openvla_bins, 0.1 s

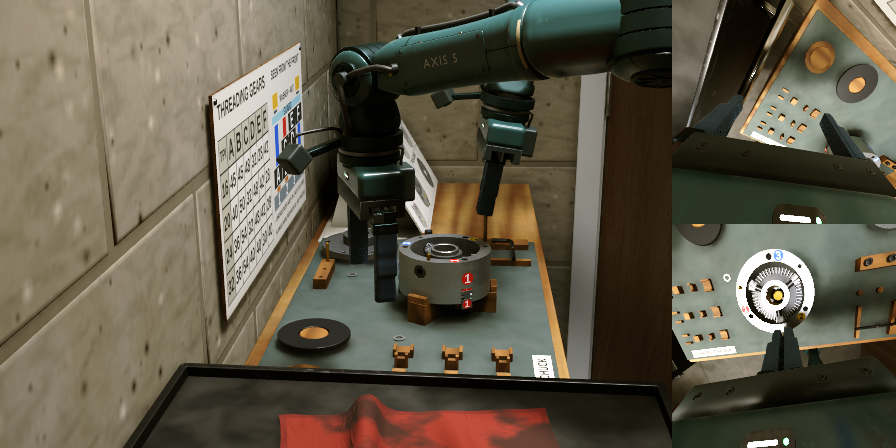R 202 -26 1237, -15 94 31, 6 -30 95, 3. L 38 50 982, 3 95 30, -20 -29 94, 108. Base. Camera 505, -3 -95 -30

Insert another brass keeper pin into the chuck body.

127 130 128 128 128 128 0 128 128 128 128 128 128 251 128 128 128
